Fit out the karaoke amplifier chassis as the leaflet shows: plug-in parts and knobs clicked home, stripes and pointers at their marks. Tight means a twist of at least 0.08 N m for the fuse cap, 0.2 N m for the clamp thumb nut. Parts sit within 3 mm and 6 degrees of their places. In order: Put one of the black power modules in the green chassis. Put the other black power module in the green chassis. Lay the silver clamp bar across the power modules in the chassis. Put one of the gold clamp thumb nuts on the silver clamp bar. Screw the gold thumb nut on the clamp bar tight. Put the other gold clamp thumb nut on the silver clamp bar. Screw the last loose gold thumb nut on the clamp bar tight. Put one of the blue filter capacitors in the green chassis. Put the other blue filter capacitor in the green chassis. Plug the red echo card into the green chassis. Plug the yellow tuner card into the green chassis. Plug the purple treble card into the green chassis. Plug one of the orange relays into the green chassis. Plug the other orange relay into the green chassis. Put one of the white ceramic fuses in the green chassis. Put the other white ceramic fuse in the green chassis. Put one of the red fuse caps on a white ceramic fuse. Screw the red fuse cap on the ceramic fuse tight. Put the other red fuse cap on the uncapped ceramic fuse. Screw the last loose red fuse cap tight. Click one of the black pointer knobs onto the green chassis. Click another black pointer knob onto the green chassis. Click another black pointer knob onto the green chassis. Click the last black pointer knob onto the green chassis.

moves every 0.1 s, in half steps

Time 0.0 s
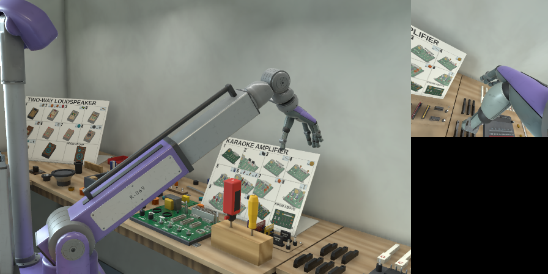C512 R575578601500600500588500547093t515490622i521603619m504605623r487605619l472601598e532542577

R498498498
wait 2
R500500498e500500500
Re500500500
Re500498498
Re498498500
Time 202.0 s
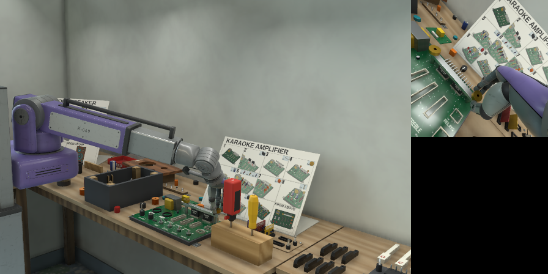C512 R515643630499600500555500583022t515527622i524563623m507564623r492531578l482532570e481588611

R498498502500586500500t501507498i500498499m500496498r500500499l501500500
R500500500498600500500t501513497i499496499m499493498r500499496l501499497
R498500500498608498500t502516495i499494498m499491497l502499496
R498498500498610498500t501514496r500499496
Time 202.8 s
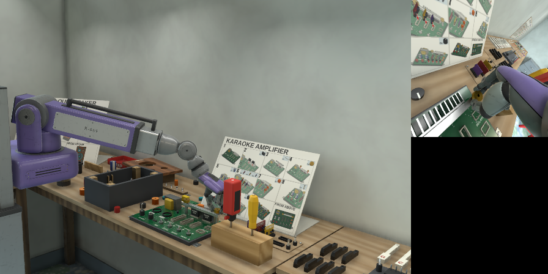C512 R515643630499600501595501467017t515531622i524562623m507564623r492529572l484530563e464587637

R498500500498610500500r500499496
R498498500496612500500r500499496l500500498
R498498500496612500500t500512496r500499496
R498498500498612502500
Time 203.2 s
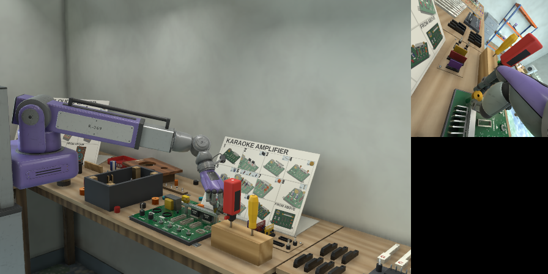C512 R515643630501600501537500407017t516531622i524562623m507564623r492528567l483530559e474588651

R498498500498612502500r500500497l500501499
R498500500498610502500
R498500500500610502500
R498498500500608502500r500501497l501501499
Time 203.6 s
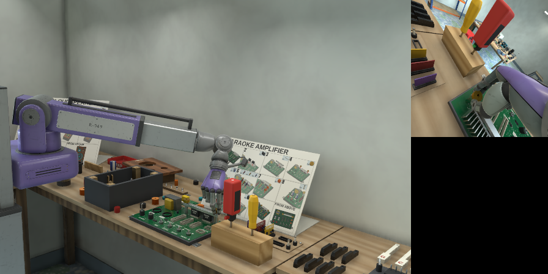C512 R515643630501600500462501407017t516530622i524562623m507564623r492528566l483530557e494589656

R498498500500594504500
R498498502500574504500
R498498502502546502500
hold
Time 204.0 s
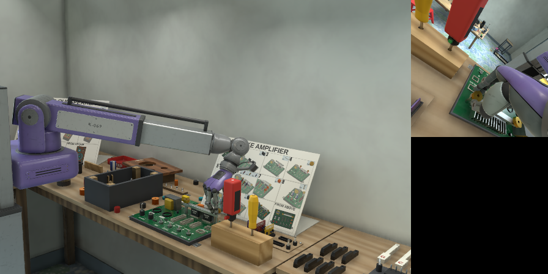C512 R515643630500600500425500433017t515530622i524562623m507564623r493529564l483531556e508589651

hold
hold
R498498500500500500500
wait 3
R498498500500500500500t500514495i499496498
hold
hold
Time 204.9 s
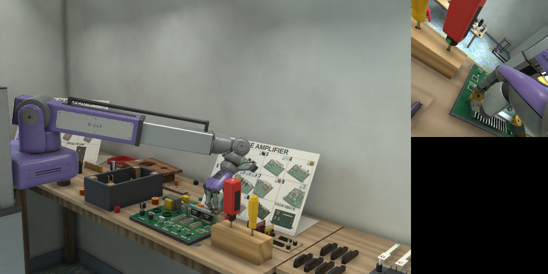C512 R515643630500600500425500434017t515530622i524561623m507563623r493529564l483531556e509589650

hold
R498498502500498500500t500511497i499496499m499492497
R498498502500496500500t500504499i500499500m500497499
R498498502500492500500t500499500i500501500m500501500r500500501
R498498502500488500500r500500501
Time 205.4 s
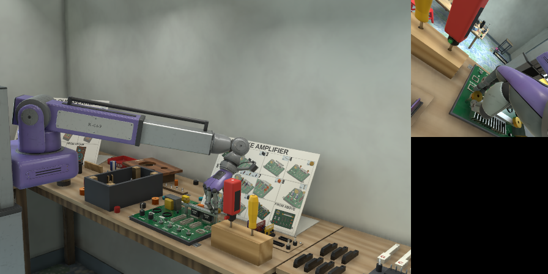C512 R515643630500600500426500432019t515529622i524562623m507564623r493529564l483531556e509589650

R498498502500468500500t500499500i500501500m500501500r500500499
R498500500500444500500m500501500r500500499
R498498500500418498500t499497500i500502500m500503500
R500498500500400498500t499495500i500507500m500506500r500500503l500500502
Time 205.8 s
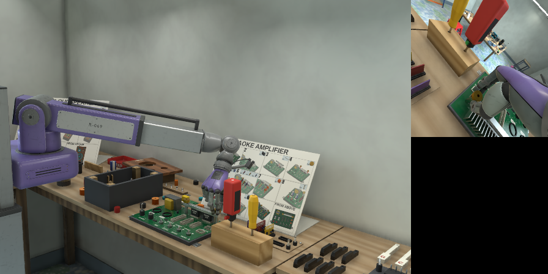C512 R515643630500600500462500408024t515526622i524565623m507567623r493529565l484531556e500589654

R498498500500390498500t499495500i500508500m500504500r499500503l499500508
R498498500500386498500t500498500i500505500r499501509l499500506
R498496500500388498500t500501500i500501500l499501509
R498496500500388498500r499502506
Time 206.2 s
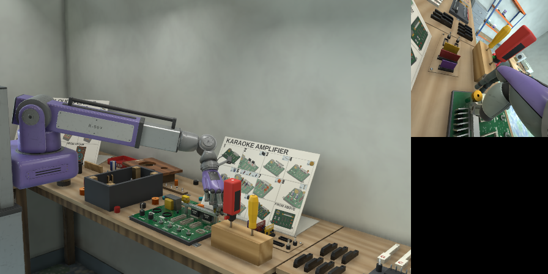C512 R515643630499600501537501407032t515524622i524571623m507570623r492530574l482531565e480588653

R498498500500388498500r499502505l500501506
R498498500500388498500r500501503l500501504
R498498500500392496500
R498496498502396496500
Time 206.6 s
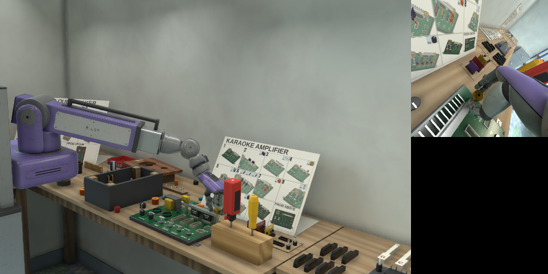C512 R515644631498600500591501459031t515525622i524570623m507570623r492531578l482532570e466588642

R500496498502398496500l500500501
R500496498502398498500l500500501
R500498496502396498500
R500498496502394498500
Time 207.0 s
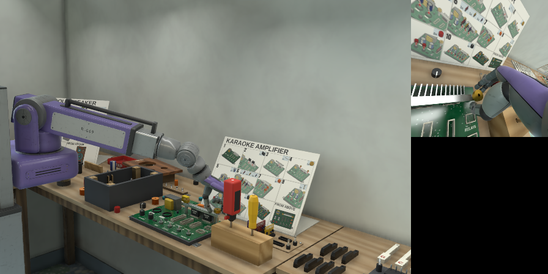C512 R515644630499600499596502528031t515525622i524570623m507570623r492531578l482532570e465588626

R502496498502390498500
R502496500504388498500
R502496498504400498500
R500498498504418500500
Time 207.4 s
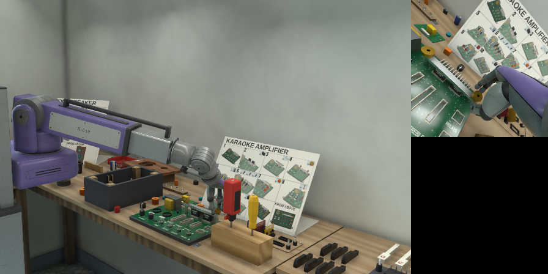C512 R515643630501600499554500584031t515525622i524570623m507570623r492531578l482532570e478588613

R500498498502448502500
hold
R500498500500494500500
hold
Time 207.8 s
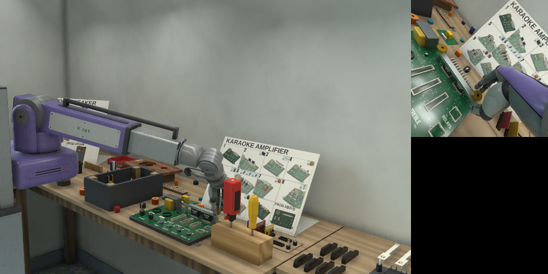C512 R515643630500600500539500592031t515525622i524570623m507570623r492531578l482532570e484588610

hold
Rt500502500i500496500m500496500
Rt500505500i500493500m500493500
Rt500505500i500493499
R498500500500502500500t500505500i500493499m500493499
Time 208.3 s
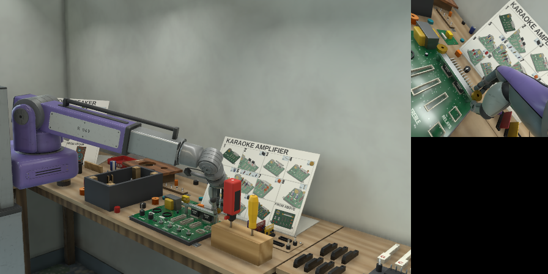C512 R515643630500600500539500592022t515528622i524565623m507565624r492531578l482532570e484588610

Rt500504500i500499500m499498499
R498498500500502500500t500504499i499498500m499496499
R498498500500506500500t501509497i499495499m499494498r500499497l501500498
R498498500500514500500t502514495i498491498m500490496r500499496l502499496
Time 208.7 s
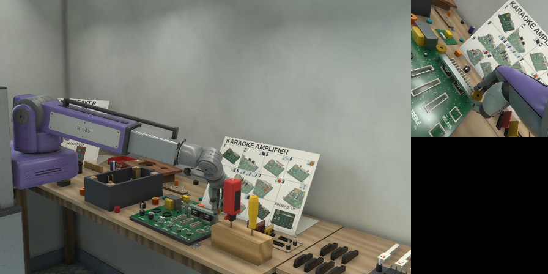C512 R515643630500600500541500591019t515530622i524564623m506564624r492531578l482532570e483588610

R498500500500536500500t502514495r500499496
R498500500500560500500t503515495i499490498m500490496r500499496l502499496
R498498502500584500500r500499496l501499496
R498498502500600500500r500499496l501499496
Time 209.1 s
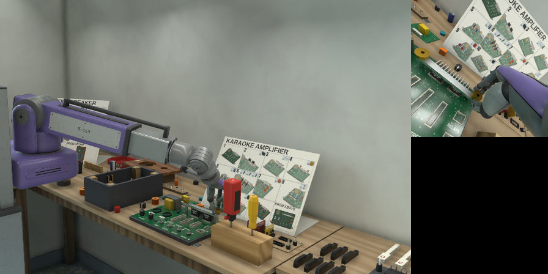C512 R515643630500600500566500575018t514531622i524563623m507563623r492530574l483531565e474588614

R498500500498610500500i498492498r500499496l501499496
R498500500498610500500r500499496l501500497
R498498500498606498500r500499496l501500497
R498498500498604498500r500499496
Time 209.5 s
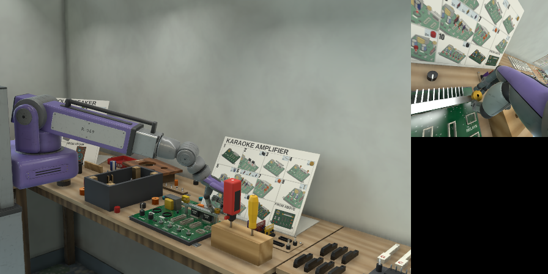C512 R515643630498600501599501511017t514530622i524563623m507563623r492529569l484530560e464588629

R498500502498602498500
R498500502498602500500r500500497l500501499
R498498500496606500500
R500498500496610500500
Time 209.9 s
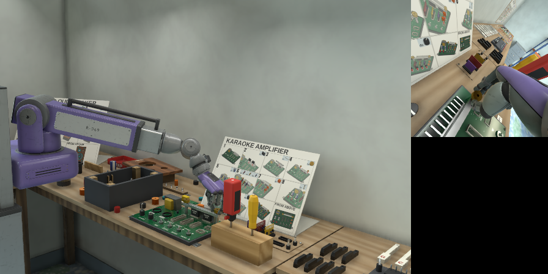C512 R515643630499600501577501436017t514530622i524563623m507563623r492528566l484531557e467588644

R500498500496610500500r500500497
R500498500498612500500
R500500500498612502500
R500500500500610502500
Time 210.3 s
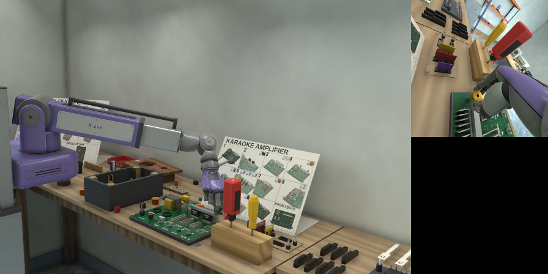C512 R515643630501600501521500402018t515530622i524563623m507562623r492528565l483531557e483588655

R500498500500610502500
R500498500500610502500
R500498500500598502500
R500498500500578502500
